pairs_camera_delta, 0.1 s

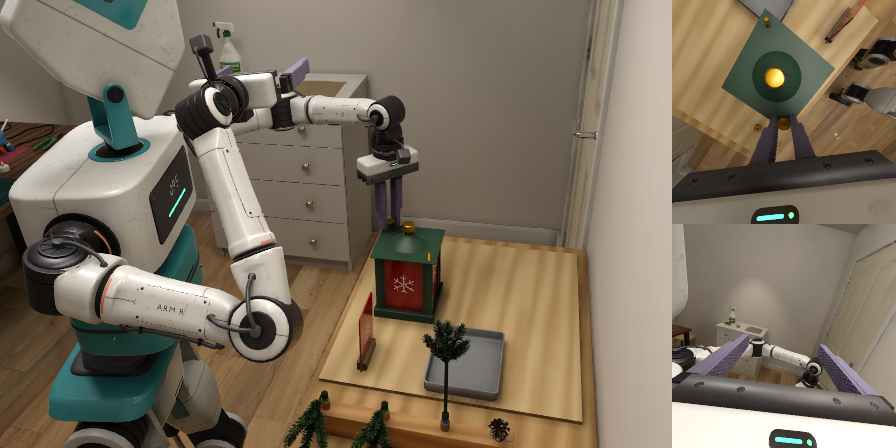R -121 -264 1103, 23 -44 87, 96 -2 -27, 128. L 121 -6 1453, 6 86 50, -88 28 -37, 22. Base. Camera 924, -7 -86 -50

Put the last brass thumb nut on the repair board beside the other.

R: position x=+0 y=+0 z=+0 | L: position x=+0 y=+0 z=+0 rotation rx=-1.8 ry=-22.8 rz=-13.3 grip=-22 | base forward=+0 left=+0 turn_left=+0.0
